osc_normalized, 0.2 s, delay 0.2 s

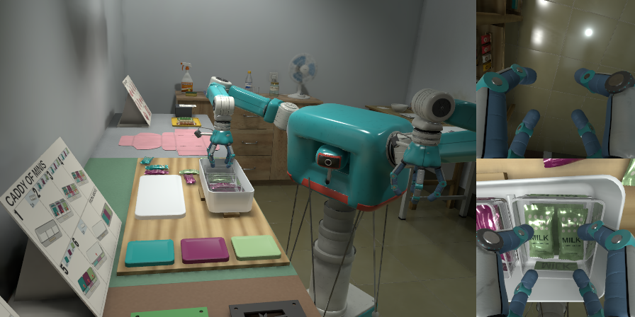R 407 -263 874, 4 2 -100, -96 -27 -4, 63, tips 0 -38 123, 38 0 123, 0 38 123, -39 0 123. L 335 443 990, 0 0 -100, -85 -52 0, 57, tips 0 35 123, 35 0 123, 0 -35 123, -35 0 123. Base. Camera 1209 865 1323, -59 -75 -30, -80 60 5

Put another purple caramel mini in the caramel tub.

[0.005, -0.001, 0.005, 0.000, 0.000, 0.000, -0.01, 0.000, 0.000, 0.000, 0.000, 0.000, 0.000, 0.000, 0.000, 0.000, 0.000, 0.000, 0.000, 0.000, 0.000, 0.000, 0.000, 0.000, 0.000, 0.10, 0.000, 0.000, 0.000, 0.000, 0.000, 0.000, 0.000, 0.000, 0.000, 0.000, 0.000, 0.000, 0.000, 0.000, 0.000]
